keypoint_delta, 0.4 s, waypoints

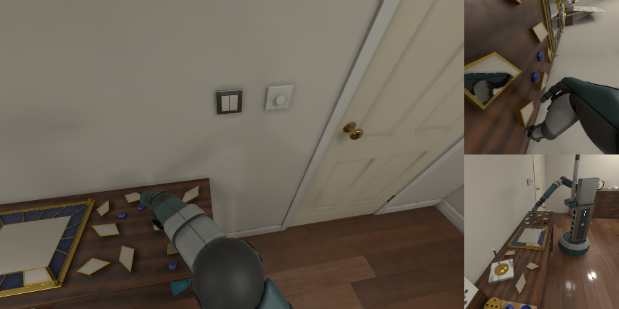R -297 675 414, 8 76 64, -99 0 13, 39, tips 15 10 124, 15 84 126, 6 44 74. Base. Head 57 46. Camera 1514, 0 72 70, 100 0 0

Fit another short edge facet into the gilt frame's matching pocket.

R500522503493501500505501498t500505500i500496500m500500499 B500500500 E500500
